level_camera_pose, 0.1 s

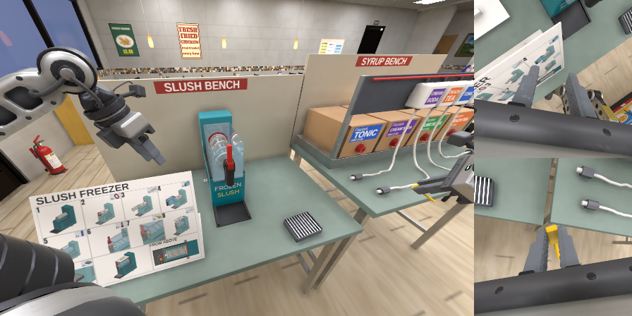R 501 295 315, -2 82 58, 76 -36 54, 15. L -210 214 335, 25 94 24, 86 -10 -50, 38. Base. Head 30 33. Camera 580, 0 54 84, 100 0 0
R625574329498582558576464554015 L447554334525594524586490450038 B500500500 E500500

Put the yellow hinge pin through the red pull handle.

R623571333494575566589475537000 L448554334
